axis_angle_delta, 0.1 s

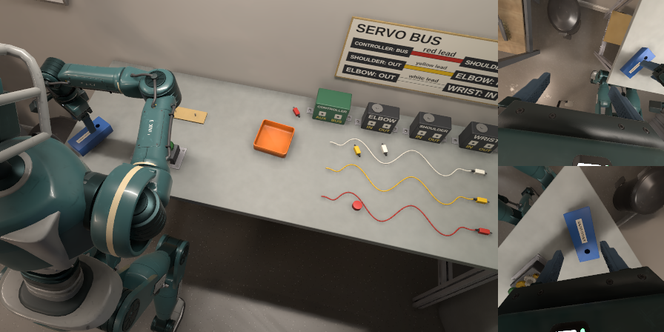R 362 142 99, -1 0 -100, 44 90 0, 70. L 332 395 268, 0 0 -100, 0 -100 0, 110. Base. Camera -179 -498 1031, 48 11 -87, 24 -97 1

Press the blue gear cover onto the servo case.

right position: 0.1 0.5 -2.7; rotation: 0.19 0.04 0.98 2.5
left position: 0.0 0.0 0.0
